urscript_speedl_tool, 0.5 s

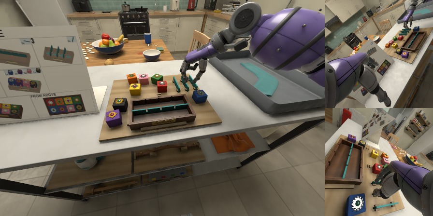R 118 242 398, -3 100 1, -94 -3 33, 18, tips 15 30 124, 24 63 126, 6 63 125, -10 40 66. L -398 58 91, 1 100 0, -26 0 -97, 96, tips 15 12 123, 21 -106 124, 4 -106 125, -13 -107 122. Base. Head -10 46. Camera 332, 0 72 69, 100 0 0

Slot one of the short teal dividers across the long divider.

speedl(in_tool([-0.104, -0.042, 0.014, 0.03, 0.02, -0.72]), a=5) # right
rq_move(207) # right
set_thumb([0.000, 0.000, 0.000]) # right
set_index([0.000, 0.000, 0.000]) # right
set_middle([0.000, 0.000, 0.000]) # right
set_ring([0.000, 0.000, 0.000]) # right
speedl(in_tool([0.000, 0.000, 0.000, 0.00, 0.00, 0.00]), a=5) # left
rq_move(0) # left
set_thumb([0.000, 0.000, 0.000]) # left
set_index([0.000, 0.000, 0.000]) # left
set_middle([0.000, 0.000, 0.000]) # left
set_ring([0.000, 0.000, 0.000]) # left
set_base([0.000, 0.000, 0.000])
set_head([0.00, 0.00])
